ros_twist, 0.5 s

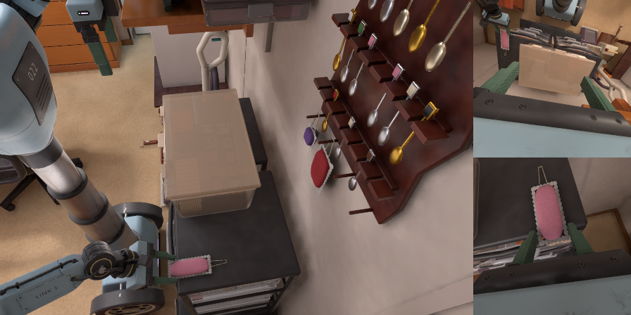R 329 -334 20, 72 -2 -70, -2 -100 1, 55. L 291 -30 520, 0 0 -100, 0 100 0, 110. Camera 454 -597 866, 12 59 -80, 99 -17 2

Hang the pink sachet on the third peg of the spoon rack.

right_twist: {linear: {x: 0.006, y: -0.009, z: 0.048}, angular: {x: 0.00, y: -0.13, z: 0.00}}
right_gripper: {position: 0.051}
left_twist: {linear: {x: 0.000, y: 0.000, z: 0.000}, angular: {x: 0.00, y: 0.00, z: 0.00}}
left_gripper: {position: 0.110}
